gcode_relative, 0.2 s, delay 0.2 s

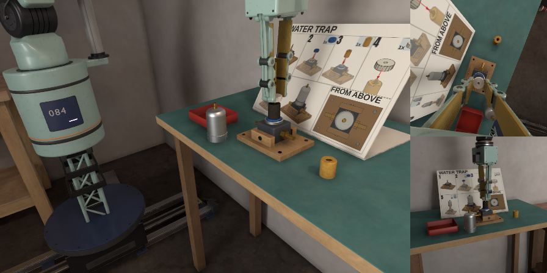R 800 442 146, 0 0 -100, 18 -98 0, 34. Camera 1244 -16 330, -78 45 -43, 53 84 -9

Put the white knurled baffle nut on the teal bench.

G91 G1 X0.0 Y0.0 Z3.7 A0.0 B0.0 C-0.2 S0.3
